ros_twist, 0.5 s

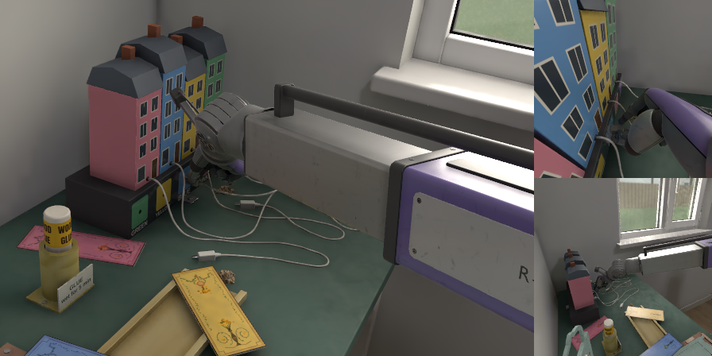R 796 -404 50, 57 1 -82, -9 -99 -7, 0, tips 12 37 120, 16 62 122, 7 32 70, -8 29 65, -18 31 57. Base. Camera 268 383 551, 40 -79 -46, -86 -50 11

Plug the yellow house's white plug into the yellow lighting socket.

twist: {linear: {x: -0.090, y: -0.044, z: 0.025}, angular: {x: 0.00, y: 0.01, z: 0.43}}
gripper: {position: 0.012}
thumb: {thumb_x: 0.004, thumb_y: -0.025, thumb_z: 0.005}
index: {index_x: -0.002, index_y: 0.014, index_z: 0.001}
middle: {middle_x: 0.000, middle_y: 0.007, middle_z: 0.029}
ring: {ring_x: -0.001, ring_y: 0.002, ring_z: 0.020}
little: {little_x: -0.002, little_y: 0.002, little_z: 0.017}
cmd_vel: {linear: {x: 0.000, y: 0.000}, angular: {z: 0.000}}
